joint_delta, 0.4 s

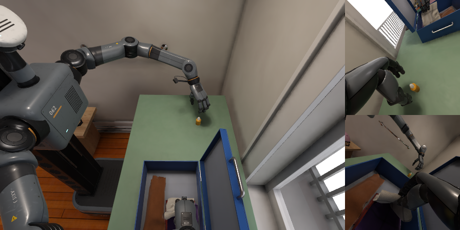R joints 54 65 -48 65 133 -83 -86, 595 -311 131, 0 27 -96, -1 96 27, 0, tips 16 37 124, 24 53 125, 6 54 125, -13 48 121. L joints 69 61 -76 64 -58 50 128, 675 206 137, 2 0 -100, -59 81 -1, 60, tips 16 -9 124, 27 -85 125, 6 -85 124, -16 -85 121. Torso joints 621. Base. Camera 585 -450 825, -5 65 -76, 100 5 -2

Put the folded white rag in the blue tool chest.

R493487500468486492474500t503523491i499488495m500493497r500500500 L500500500499500500500501t500500500i500500500m500500500r500500500 B500500500
